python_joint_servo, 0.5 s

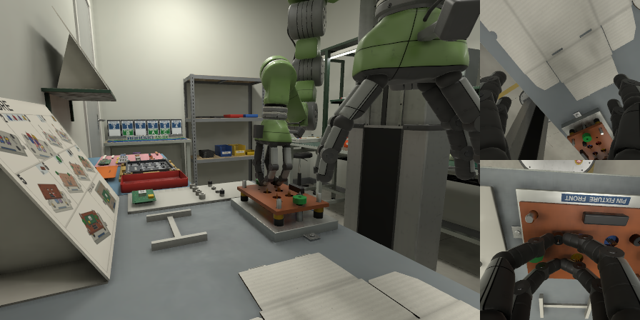R joints -42 -12 25 101 120 144 70, 347 28 75, 8 1 -100, -7 100 0, 7, tips 18 -13 146, 18 10 146, -18 6 145, -18 -5 145. L joints 32 -24 78 62 114 155 -132, 404 398 174, 0 0 -100, 83 -56 0, 126, tips 18 74 147, 18 -74 147, -18 -74 147, -18 74 147. Torso joints 765. Base. Camera 661 585 228, -38 -91 -16, -92 39 -1
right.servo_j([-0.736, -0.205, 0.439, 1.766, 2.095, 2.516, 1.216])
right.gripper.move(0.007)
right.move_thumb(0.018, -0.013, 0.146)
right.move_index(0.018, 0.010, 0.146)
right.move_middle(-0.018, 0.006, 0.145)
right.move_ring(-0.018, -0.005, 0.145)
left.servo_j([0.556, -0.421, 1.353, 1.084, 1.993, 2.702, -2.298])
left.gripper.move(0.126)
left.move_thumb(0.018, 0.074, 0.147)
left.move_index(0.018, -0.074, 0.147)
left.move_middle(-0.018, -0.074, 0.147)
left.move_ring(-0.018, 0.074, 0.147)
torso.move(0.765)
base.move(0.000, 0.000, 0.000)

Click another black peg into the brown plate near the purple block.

right.servo_j([-0.734, -0.195, 0.408, 1.767, 2.129, 2.473, 1.249])
right.gripper.move(0.000)
right.move_thumb(0.018, 0.011, 0.133)
right.move_index(0.018, -0.023, 0.125)
right.move_middle(-0.018, -0.026, 0.125)
right.move_ring(-0.018, 0.027, 0.124)
left.servo_j([0.555, -0.417, 1.352, 1.082, 1.993, 2.702, -2.297])
